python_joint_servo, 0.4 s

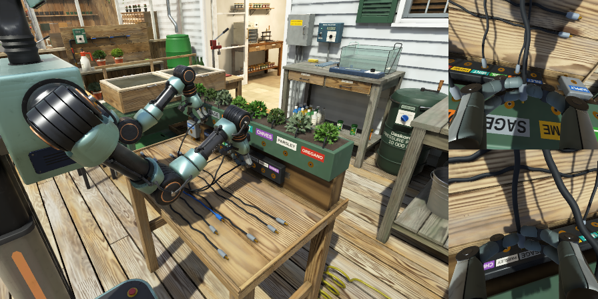R joints 30 -8 88 3 -102 -81, 615 -142 101, 28 19 -94, 5 97 22, 4, tips 0 -15 131, 12 4 133, -12 9 131. L joints 41 -14 87 -14 -113 -82, 624 152 184, 25 1 -97, -14 99 -2, 5, tips 0 12 130, 12 -9 131, -12 -11 132. Torso joints 708. Base. Camera 13 -790 629, 55 69 -47, 77 -63 -3
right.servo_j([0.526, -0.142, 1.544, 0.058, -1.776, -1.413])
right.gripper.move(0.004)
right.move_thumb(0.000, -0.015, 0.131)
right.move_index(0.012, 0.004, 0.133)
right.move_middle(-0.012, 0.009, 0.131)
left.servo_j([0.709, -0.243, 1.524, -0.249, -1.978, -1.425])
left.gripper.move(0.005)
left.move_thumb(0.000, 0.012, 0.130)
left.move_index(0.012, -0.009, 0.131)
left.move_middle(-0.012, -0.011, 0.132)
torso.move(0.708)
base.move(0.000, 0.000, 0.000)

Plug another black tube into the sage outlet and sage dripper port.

right.servo_j([0.573, -0.153, 1.318, 0.048, -1.593, -1.413])
right.gripper.move(0.000)
right.move_thumb(0.000, 0.012, 0.110)
right.move_index(0.012, -0.020, 0.115)
right.move_middle(-0.012, -0.013, 0.116)
left.servo_j([0.802, -0.243, 1.319, -0.208, -1.937, -1.495])
left.gripper.move(0.000)
left.move_thumb(0.000, -0.006, 0.117)
left.move_index(0.012, 0.006, 0.122)
left.move_middle(-0.012, 0.006, 0.122)
